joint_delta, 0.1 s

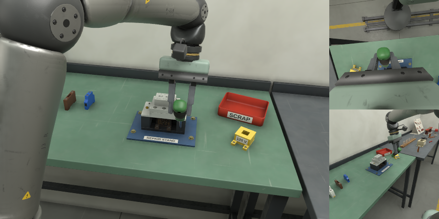R joints 28 17 0 88 -7 89 -26, 429 -233 163, -27 1 -96, 1 100 1, 32. Torso joints 416. Camera -161 -262 535, 84 9 -54, 14 -99 4

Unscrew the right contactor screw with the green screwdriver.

R497513506440526485504490
